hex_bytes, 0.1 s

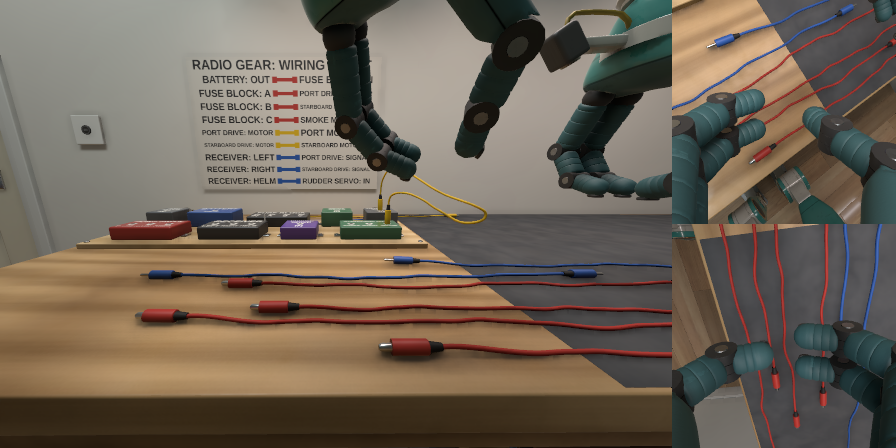R 245 20 189, 1 100 0, 5 0 100, 13, tips 0 -15 129, 12 14 131, -12 14 131. L 71 -20 172, 47 81 34, 79 -22 -58, 26, tips 0 22 146, 12 -21 147, -12 -21 146. Base. Head 0 13. Camera 125, 0 22 98, 100 0 0

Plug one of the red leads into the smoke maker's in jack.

80E7FC8EB80A8137E4E69800800800800800800800800800800800800800800800CC2800800800800800800800800800800800800800800
